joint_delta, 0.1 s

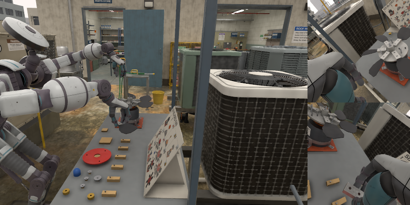R joints 128 71 -97 119 82 -53 17, 675 -265 181, -1 -1 -100, 83 56 -1, 18, tips 22 39 153, 33 78 155, 9 78 154. L joints 149 84 -100 115 97 -67 6, 637 413 330, 1 0 -100, -89 46 0, 27, tips 21 -35 153, 34 -81 155, 9 -82 155. Torso joints 377. Base. Camera 752 -1294 637, 10 94 -31, 99 -10 2

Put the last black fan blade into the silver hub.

R507448511548368417779485t503525491i498487496m499488495 L500500500500500501499499t500500500i500500500m500500500 B500500500
